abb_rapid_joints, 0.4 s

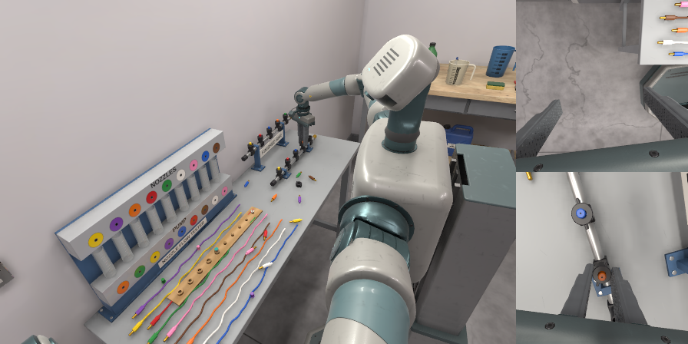R joints 95 80 -116 73 -83 71 115, 485 -738 70, 0 0 -100, 84 -55 0, 27. L joints 18 108 -21 111 105 -81 14, 397 602 261, 0 0 -100, 0 -100 0, 128. Torso joints 775. Base. Camera 76 613 876, 38 -73 -57, -91 -40 -9
T_ROB_R: MoveAbsJ [95.4,80.3,-115.6,73.0,-83.0,70.6,114.6], vmax, fine, tool0;
T_ROB_R: g_MoveTo 27.4;
T_ROB_L: MoveAbsJ [17.7,107.7,-21.4,111.0,104.8,-81.4,14.0], vmax, fine, tool0;
T_ROB_L: g_MoveTo 128.0;
Set_torso [775.0];
Set_base [0.0,0.0,0.0];

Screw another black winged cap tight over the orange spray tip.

T_ROB_R: MoveAbsJ [98.1,79.7,-119.4,72.5,-81.9,70.1,165.9], vmax, fine, tool0;
T_ROB_R: g_MoveTo 17.8;
T_ROB_L: MoveAbsJ [17.6,107.7,-21.1,111.0,104.9,-81.6,14.0], vmax, fine, tool0;
Set_torso [773.4];
Set_base [-0.1,-0.1,0.0];
